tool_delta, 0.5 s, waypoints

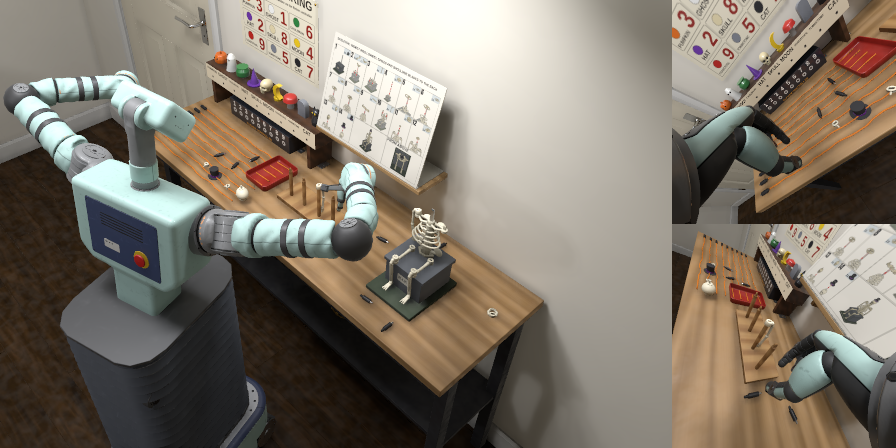R 21 1222 1396, -21 98 1, 4 0 100, 15, tips 12 20 104, 13 59 105, 5 37 62. L -548 1220 1781, 1 100 0, -65 0 -76, 12, tips 12 -22 105, 13 -57 105, 6 -36 63. Base. Camera 1409, 1 68 73, 100 -1 0

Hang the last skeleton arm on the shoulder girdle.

R495498501500501500500t500500500i500499500m500500499 L505499498500499500499t500500500i500500500m500500500 B503521512
